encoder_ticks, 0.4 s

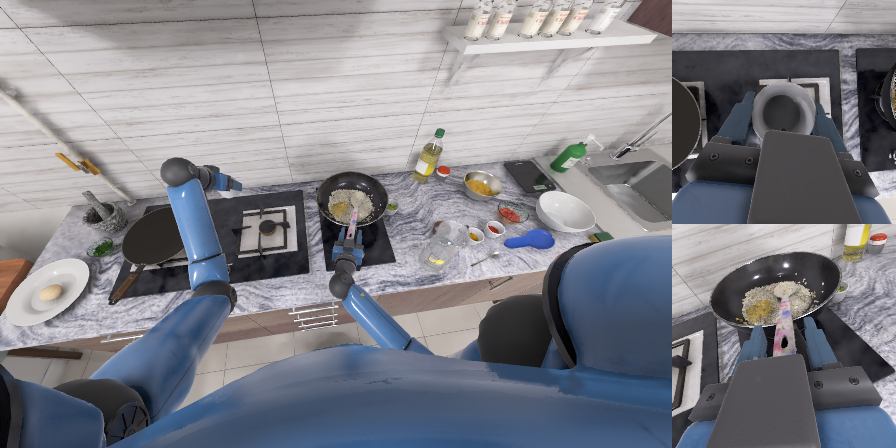R joints -34 -14 108 -68 -57 73, 507 -139 151, 90 -33 -28, -34 -94 0, 50. L joints 9 30 97 13 -93 -18, 692 260 274, 57 -14 -81, -24 -97 0, 69. Torso joints 831. Base. Head -10 56. Camera 101 -12 837, 55 -10 -83, -17 -98 0
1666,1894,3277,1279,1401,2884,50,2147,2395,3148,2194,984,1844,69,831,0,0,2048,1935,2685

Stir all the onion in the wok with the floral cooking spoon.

1664,1893,3276,1278,1400,2886,11,2147,2395,3148,2195,984,1844,59,831,0,0,2048,1936,2685
